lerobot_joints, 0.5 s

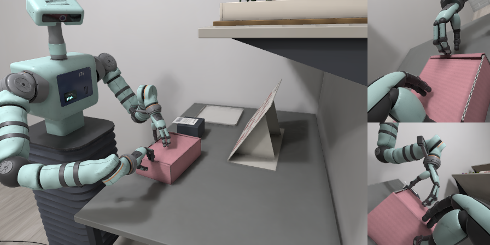R joints 36 42 -27 84 139 -71 -55, 495 -124 83, 7 60 -80, 9 79 60, 25, tips 12 20 105, 18 58 106, 4 56 105. L joints 37 9 -25 111 55 -115 52, 471 18 99, 3 -2 -100, -86 51 -4, 64, tips 13 -1 105, 18 -77 105, 3 -79 106. Torso joints 277. Base. Camera 951 -812 578, -38 84 -39, 92 40 -3
{"right_j1.pos": 35.7, "right_j2.pos": 41.8, "right_j3.pos": -27.1, "right_j4.pos": 83.7, "right_j5.pos": 138.6, "right_j6.pos": -71.3, "right_j7.pos": -55.4, "right_grip.pos": 31, "right_thumb_x.pos": 12.2, "right_thumb_y.pos": 20.0, "right_thumb_z.pos": 104.8, "right_index_x.pos": 18.0, "right_index_y.pos": 58.5, "right_index_z.pos": 105.7, "right_middle_x.pos": 4.1, "right_middle_y.pos": 55.9, "right_middle_z.pos": 105.3, "left_j1.pos": 37.0, "left_j2.pos": 8.5, "left_j3.pos": -25.2, "left_j4.pos": 111.3, "left_j5.pos": 55.3, "left_j6.pos": -115.1, "left_j7.pos": 52.2, "left_grip.pos": 80, "left_thumb_x.pos": 12.6, "left_thumb_y.pos": -1.1, "left_thumb_z.pos": 104.8, "left_index_x.pos": 17.6, "left_index_y.pos": -76.6, "left_index_z.pos": 105.5, "left_middle_x.pos": 3.4, "left_middle_y.pos": -79.2, "left_middle_z.pos": 105.7, "t1.pos": 277.1, "forward.pos": 0.0, "left.pos": 0.0, "turn_left.pos": 0.0}

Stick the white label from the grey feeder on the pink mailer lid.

{"right_j1.pos": 44.5, "right_j2.pos": 49.6, "right_j3.pos": -34.0, "right_j4.pos": 92.8, "right_j5.pos": 127.6, "right_j6.pos": -66.4, "right_j7.pos": -36.6, "right_grip.pos": 37, "right_thumb_x.pos": 12.3, "right_thumb_y.pos": 18.0, "right_thumb_z.pos": 104.7, "right_index_x.pos": 18.0, "right_index_y.pos": 60.8, "right_index_z.pos": 105.3, "right_middle_x.pos": 3.1, "right_middle_y.pos": 60.2, "right_middle_z.pos": 104.9, "left_j1.pos": 21.6, "left_j2.pos": 21.7, "left_j3.pos": -14.1, "left_j4.pos": 132.5, "left_j5.pos": 59.6, "left_j6.pos": -102.2, "left_j7.pos": 50.0, "left_grip.pos": 31, "left_thumb_x.pos": 12.6, "left_thumb_y.pos": -21.0, "left_thumb_z.pos": 104.8, "left_index_x.pos": 17.6, "left_index_y.pos": -57.1, "left_index_z.pos": 105.5, "left_middle_x.pos": 3.4, "left_middle_y.pos": -58.6, "left_middle_z.pos": 105.8, "t1.pos": 278.0, "forward.pos": -0.1, "left.pos": -0.2, "turn_left.pos": 0.0}
